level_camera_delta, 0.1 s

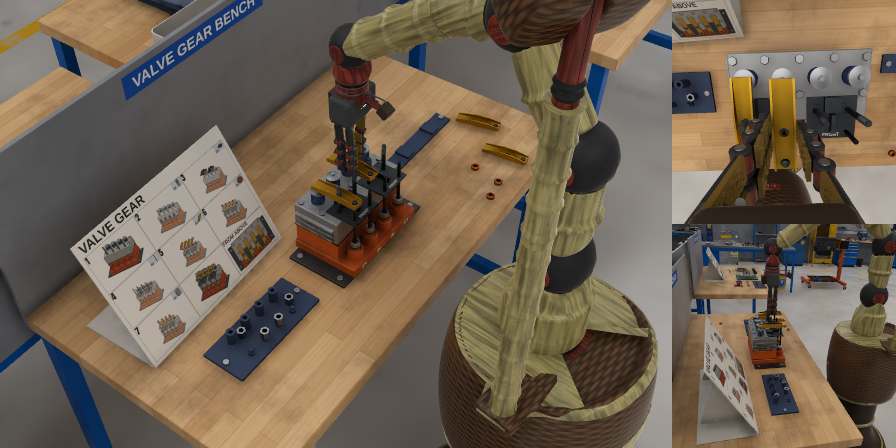R 10 1203 1333, 0 100 0, 59 0 81, 26. Base. Camera 1451, -2 72 69, 100 2 0

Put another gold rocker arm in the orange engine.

R500504500500501501491 B500500500
